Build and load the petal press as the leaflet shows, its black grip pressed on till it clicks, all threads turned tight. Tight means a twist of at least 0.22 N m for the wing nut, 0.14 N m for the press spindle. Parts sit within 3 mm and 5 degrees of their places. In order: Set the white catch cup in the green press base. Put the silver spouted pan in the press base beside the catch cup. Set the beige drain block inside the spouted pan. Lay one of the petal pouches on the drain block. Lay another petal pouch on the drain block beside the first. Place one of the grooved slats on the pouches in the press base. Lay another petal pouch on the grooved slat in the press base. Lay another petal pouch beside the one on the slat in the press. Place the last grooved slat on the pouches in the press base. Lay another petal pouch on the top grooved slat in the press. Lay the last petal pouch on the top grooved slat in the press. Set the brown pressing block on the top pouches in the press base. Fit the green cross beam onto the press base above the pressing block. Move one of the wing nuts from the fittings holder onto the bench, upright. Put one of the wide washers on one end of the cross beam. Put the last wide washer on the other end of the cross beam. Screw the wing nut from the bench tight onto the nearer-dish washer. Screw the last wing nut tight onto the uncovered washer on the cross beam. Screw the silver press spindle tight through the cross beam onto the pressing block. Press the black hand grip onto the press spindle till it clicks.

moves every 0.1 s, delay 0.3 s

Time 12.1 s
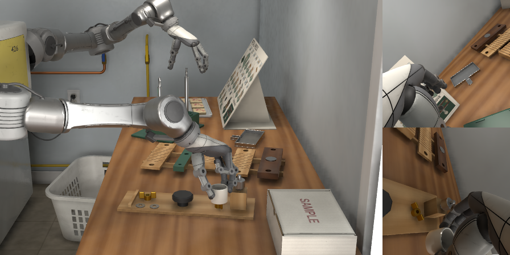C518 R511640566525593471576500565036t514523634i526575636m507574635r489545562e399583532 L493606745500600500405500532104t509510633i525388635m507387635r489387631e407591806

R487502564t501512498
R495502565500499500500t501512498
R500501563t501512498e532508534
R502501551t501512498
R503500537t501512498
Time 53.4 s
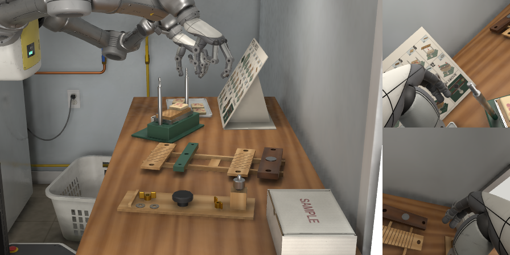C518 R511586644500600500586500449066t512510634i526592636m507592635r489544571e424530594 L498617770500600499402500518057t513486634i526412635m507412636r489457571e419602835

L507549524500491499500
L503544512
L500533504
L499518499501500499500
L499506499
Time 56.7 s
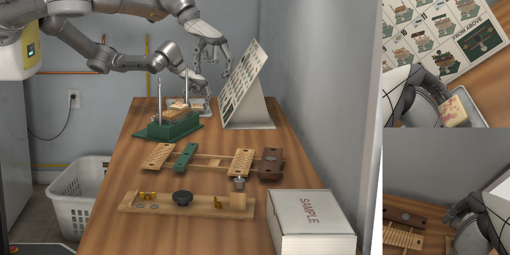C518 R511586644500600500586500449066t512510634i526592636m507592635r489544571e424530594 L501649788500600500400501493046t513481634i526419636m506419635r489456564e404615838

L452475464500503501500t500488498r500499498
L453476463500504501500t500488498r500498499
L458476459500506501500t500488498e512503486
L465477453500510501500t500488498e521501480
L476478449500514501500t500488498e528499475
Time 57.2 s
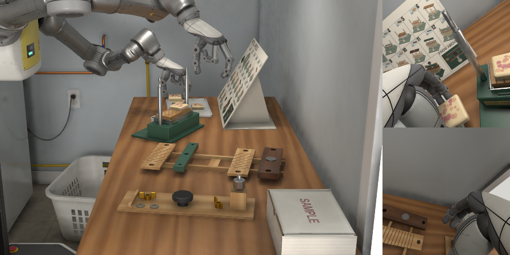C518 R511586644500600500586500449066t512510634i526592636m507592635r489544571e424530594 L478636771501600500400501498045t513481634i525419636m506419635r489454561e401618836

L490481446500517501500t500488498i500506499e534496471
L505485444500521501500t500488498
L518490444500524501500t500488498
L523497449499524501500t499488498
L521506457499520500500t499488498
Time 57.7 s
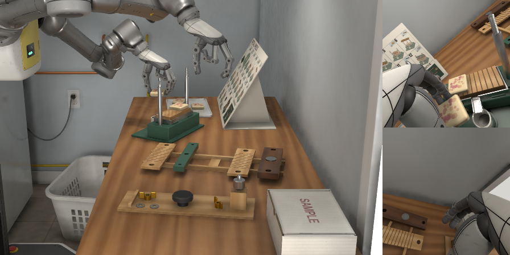C518 R511586644500600500586500449066t512510634i526592636m507592635r489544571e424530594 L468627748501600501402501518045t513481634i526419636m506419635r489453561e411618827

L514514471499514500500t499488498
L507521485t499488498
L502519496499503499500t499488498
Lt499488498
L499502501t499488498m500505498
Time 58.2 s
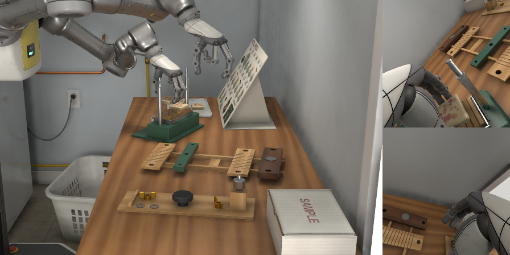C518 R512587644500600500586500449066t512510634i526592636m507592635r489544571e424530594 L478629727499600501413499549045t513481634i526419636m506419635r489453561e425614815

Lt499488498
Lt499488498
L499500501t499488498m500505499
L500501501t499488498
L500505500t499488498
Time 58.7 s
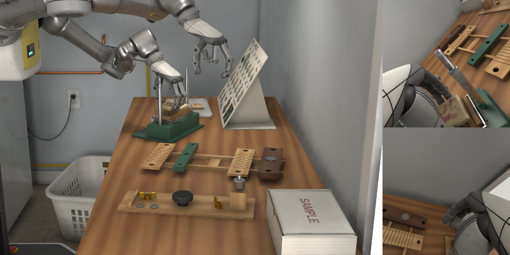C518 R511586644500600500586500449066t512510634i526592636m507592635r489544571e424530594 L478633726500600500414500551045t513481634i526419636m507419635r489453561e423616814

L500509500t499488498
L499510500t499488498
L499508501t499488498
L499504501t499488498
L499501501t498488498
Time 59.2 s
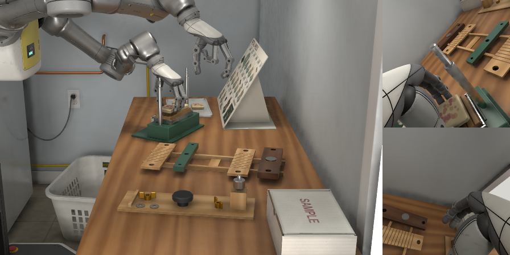C518 R511586644500600500586500449066t512510634i526592636m507592635r489544571e424530594 L478636726500600500414500551045t513481634i526419636m507419635r489453561e422617814

Lt498488498
Lt498488498
Lt498488498
Lt499494499i500503499m500503499
Lt500499500i500500501m500501500
L499499500t500501500i500499500m500499500
Lm500499500
L499495501t500501500i500499500m500499500
L499490501t500501500i500499500m500499500
L500482500t499505500i500495500m500495500
L502475498500499500500t499507500i500492500m500492500r500502505
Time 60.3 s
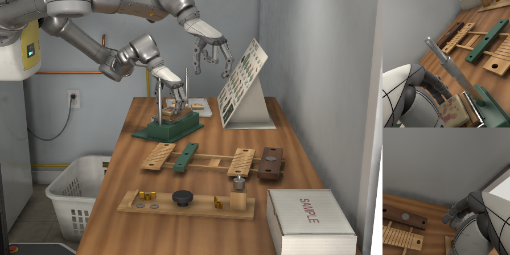C518 R511586644500600500586500449066t512510634i526592636m507592635r489544571e424530594 L478638726500600500414500551049t513483634i526418636m507418635r489453561e421618814

L510476494500497500500t499505500i500493500m500493500r500503507
L522485487500494500500r500503507
L534496479500491500500r500501505
L540504473500488500500r500500504
L533508469500489500500
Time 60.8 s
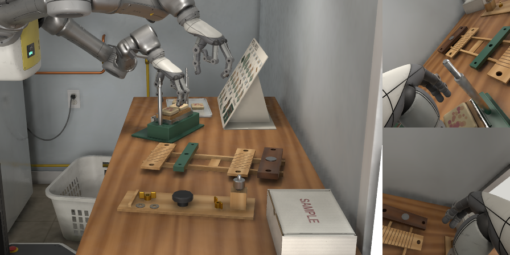C518 R511586644500600500586500449066t512510634i526592636m507592635r489544571e424530594 L480629725500600500413500549062t512489634i526410636m507410635r489456565e425614812

L518509465500491499500
L499508459500493499500e507501461
L482507452500494499500e502504458
L471505446499496499500e505498460
L466506443499496499500e505495459
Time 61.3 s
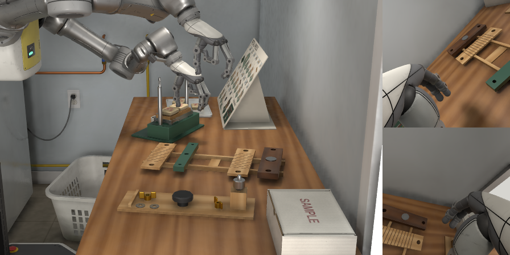C518 R512587644500600500586500449066t512510634i526592636m507592635r489544571e424530594 L496631709499600500405499532064t512490634i526409636m507409635r489456571e435612790

L467506443500496499500e501497455
L466506443500496500500e495501448
L469509448500497500500e491502452
L474514459500498500500e491501463
L483519473499498499500e497497480
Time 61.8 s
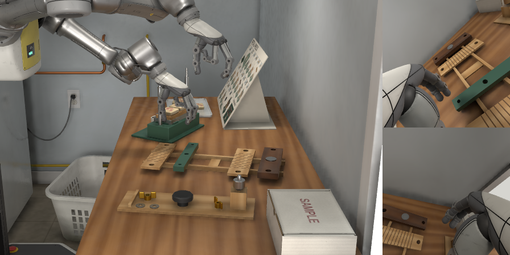C518 R511586644500600500586500449066t512510634i526592636m507592635r489544571e424530594 L482635681500600500403500525064t512490634i526409636m507409635r489456571e435611767

L491523488e501498494
L498520498e501500501
Le499502501
L499502501
hold
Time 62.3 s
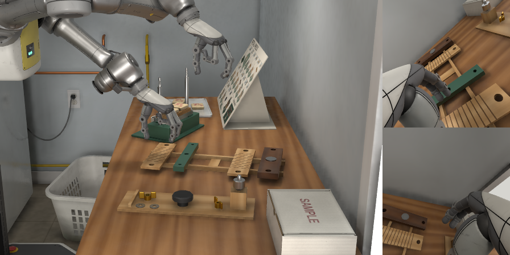C518 R511587644500600500586500449066t512510634i526592636m507592635r489544571e424530594 L473644665501600500402500521064t512490634i526409636m507409635r489456571e433611757

hold
L499504501
L499510502
L499518501
L499521501
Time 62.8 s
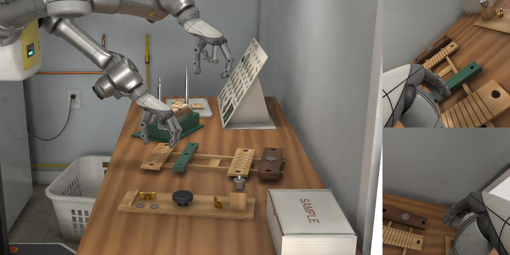C518 R511586644500600500586500449066t512510634i526592636m507592635r489544571e424530594 L473646665500600500402500521064t512490634i526409636m507409635r489456571e432612757

L499519501
L499512501500500500500
L499505501
hold
hold
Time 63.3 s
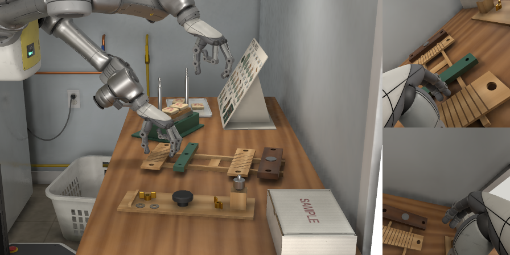C518 R511586644500600500586500449066t512510634i526592636m507592635r489544571e424530594 L473654665500600500402500521064t512490634i526409636m507409635r489456571e430615758

Lt500498500i500501500m500502500
Lt501495500i500504500m500505500
Lm500505500
Lt501496500i500505500m500505500
Lt500501500i500505500m500501500
Li500505500
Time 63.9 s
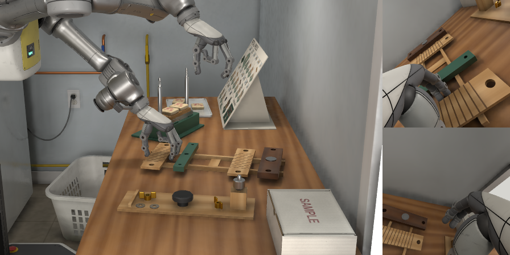C518 R511586644500600500586500449066t512510634i526592636m507592635r489544571e424530594 L473656665500600500402500521058t512487634i526412636m507412635r489456571e430616758

Lt500495500i499502500m500502500
Lt501485498i499504499m500506498r500500497
Lt502478497i499507499m500509498
Lt501479497i499509499m499510498r500500497
L499498501t501479497i499511499m499512498r500500497
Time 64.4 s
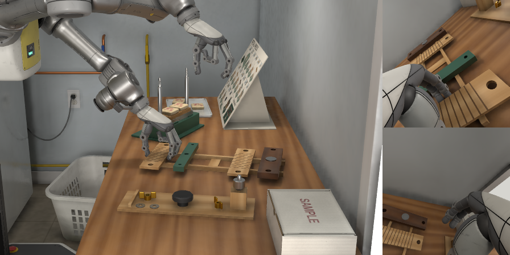C518 R511586644500600500586500449066t512510634i526592636m507592635r489544571e424530594 L473656665500600500402500521056t512487634i526416636m507414635r489456571e430616758

L499493501t501479497r500500497
L499486502t501479496i499511498r500500497
L501476506500501500500t501479496r500499497e509490504
L504468512t501479496r500499497e513486509
L510459524500503500500t501478497r500499497
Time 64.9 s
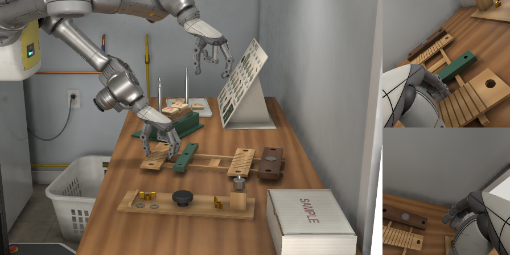C518 R511586644500600500586500449066t512510634i526592636m507592635r489544571e424530594 L473654665500600500402500521053t513484634i525416636m507415635r489456566e430615758

L515455535500504500500t501478497
L519453543500504500500t501478497r500499498e521477538
L520455545500504500500t501478497m500510498r500498499e525466544
L520456546500505500500t501478497e521466545
L520457547501505501500t501478496e514472543
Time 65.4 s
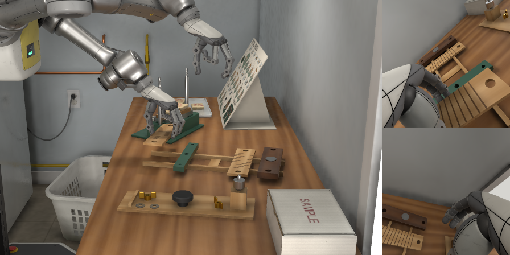C518 R512586644500600500586500449066t512510634i526592636m507592635r489544571e424530594 L478636676500600500403500525053t513485634i525416635m507416635r489455561e438607770

L518458549501505501500t501478496m500510497e509476542
L517459550500505500500t501478496e505477543
L513460551500506500500t500479496
L508461552500507500500t500479497
L497466553500507500500t500478497
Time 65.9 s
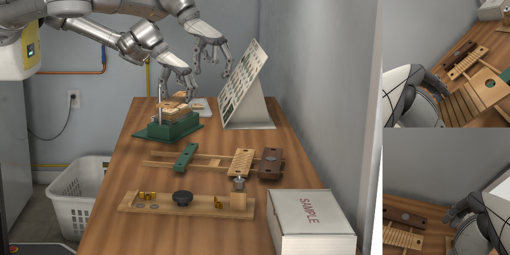C518 R511587644500600500586500449066t512510634i526592636m507592635r489544571e424530594 L488615699500600500406500534052t513485634i525416635m507416635r489453560e445593793

L487473551500508500500t500478497
L479484546501508501500t500478496
L477494539501507501500t500478496
L483508525t500478496
L492516511500502501500t500478496
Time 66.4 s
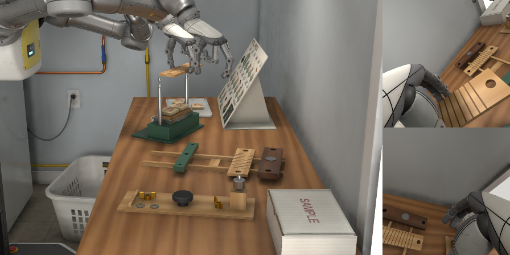C518 R511586644500600500586500449066t512510634i526592636m507592635r489544571e424530594 L488598725501600499411501545053t513485634i525416635m507416635r489453560e440586816

L497514502t500478496
Lt500478496
Lt500478496
Lt500478496
Lt500478496i500510499
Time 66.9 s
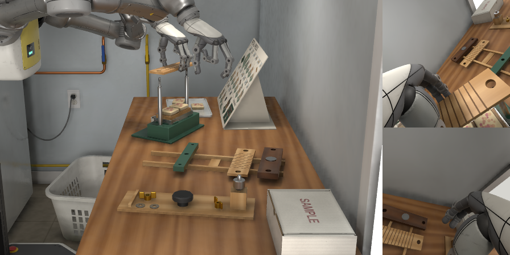C518 R512586644500600500586500449066t512510634i526592636m507592635r489544571e424530594 L482603734500600500414500550052t513485634i525416635m507416635r489453560e435589824

L499501499t500478496
L499503499501499499500t500478496
L499508499t500478497
L499512500t500479497
L499515501t500479497
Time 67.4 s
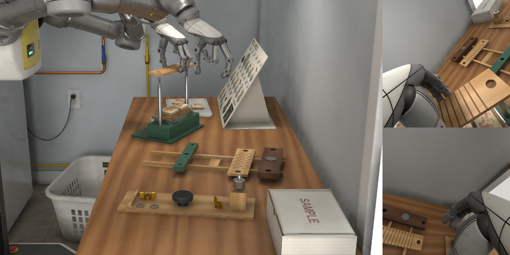C518 R511586644500600500586500449066t512510634i526592636m507592635r489544571e424530594 L482603734500600500414500550052t513484634i526416635m507415635r489453560e435590823

L499515501t500478496
L499511501t500478496
L499507501t500478496
Lt500478496
Lt500478497
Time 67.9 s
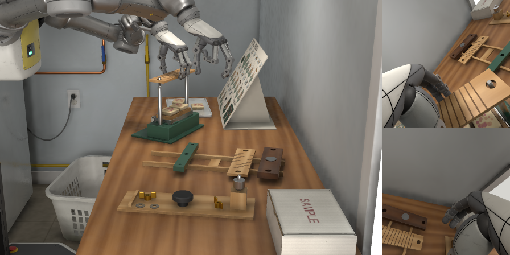C518 R511586644500600500586500449066t512510634i526592636m507592635r489544571e424530594 L482609733500600501413500550053t513485634i526416635m507416635r489453560e433593823

Lt500478497
Lt500478496
Lt500478496
L499500501499500501500t500478496
L499502501t500478496
L499503501t500478496
L498504501t500479496
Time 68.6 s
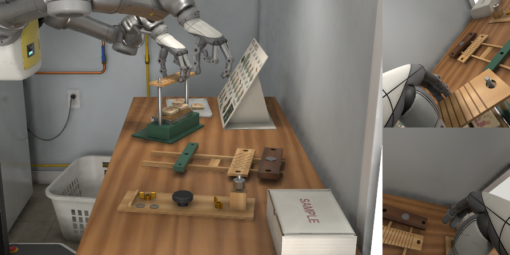C518 R511586644500600500586500449066t512510634i526592636m507592635r489544571e424530594 L482611733500600501413500549052t513484634i526416635m507415635r489453560e432594824

L498505501500499500500t500479496
L499505500t500478496
L499505500t500479497
L499506501t500479497
L498506501t500479497
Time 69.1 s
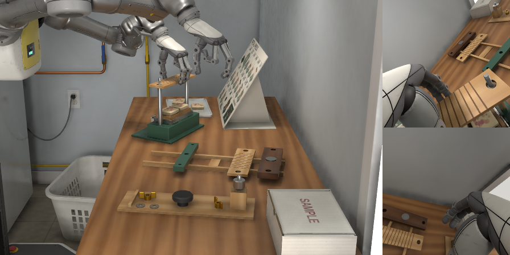C518 R511586644500600500586500449066t512510634i526592636m507592635r489544571e424530594 L482614734499600500413500549052t513484634i527416635m507415635r489453560e431596824

L499505501t500478496
L499505500t500479497m499511498
L499505500t500479497
L498505500t500479497
L498505501t500478497
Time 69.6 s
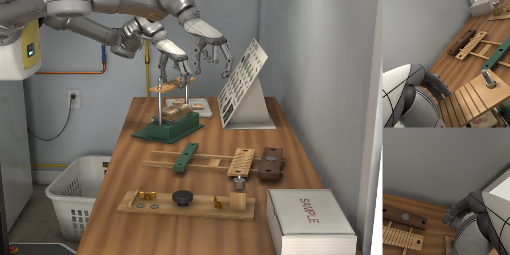C518 R512586644500600500586500449066t512510634i526592636m507592635r489544571e424530594 L482617734499600500413499549053t513484634i527416635m507415635r489453560e430598824

L499505501t500478497
L499505501t500479496
L499505500t500479496
L499505500t500479496
L499505501t500479496
